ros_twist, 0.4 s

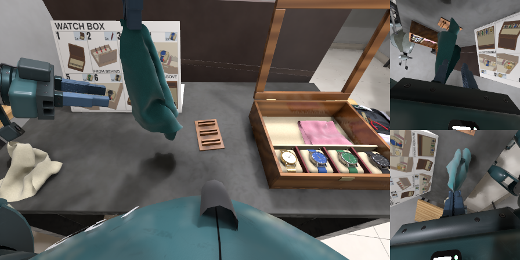R 392 133 356, 3 26 -96, -76 -62 -19, 2. L 366 231 223, 50 -73 -47, 82 57 1, 33. Base. Head 6 49. Camera 107 8 433, 66 7 -75, 10 -100 0

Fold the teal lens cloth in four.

right_twist: {linear: {x: 0.000, y: 0.000, z: 0.000}, angular: {x: 0.00, y: 0.00, z: 0.00}}
right_gripper: {position: 0.001}
left_twist: {linear: {x: 0.000, y: 0.000, z: 0.000}, angular: {x: 0.00, y: 0.00, z: 0.00}}
left_gripper: {position: 0.033}
cmd_vel: {linear: {x: 0.000, y: 0.000}, angular: {z: 0.000}}
head: {pan: 0.00, tilt: 0.00}
